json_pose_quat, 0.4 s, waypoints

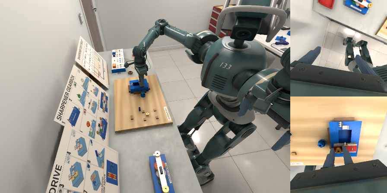R 401 -299 94, 0 0 -100, 6 -100 0, 25. L 231 347 335, 0 0 -100, 0 -100 0, 110. Base. Camera 595 513 706, -19 -72 -67, -95 29 -5
{"right": {"position": [0.401, -0.299, 0.094], "rotation": [0.001, -1.000, -0.029, 0.002], "gripper": 0.025}, "left": {"position": [0.231, 0.347, 0.335], "rotation": [0.000, -1.000, 0.000, 0.000], "gripper": 0.110}, "base": [0.000, 0.000, 0.000]}

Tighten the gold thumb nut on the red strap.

{"right": {"position": [0.401, -0.300, 0.094], "rotation": [0.000, -0.890, -0.456, 0.003]}}
